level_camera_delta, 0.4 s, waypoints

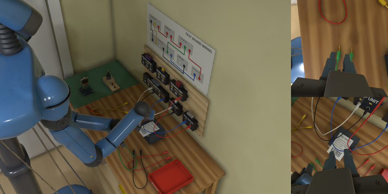R 14 1212 1147, 12 83 54, 98 0 -22, 22. L -172 1377 1155, -13 88 45, 96 0 27, 22. Base. Camera 1437, 0 68 73, 100 0 0

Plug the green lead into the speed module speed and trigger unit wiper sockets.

R500500500 L499543503512495504500 B500500500
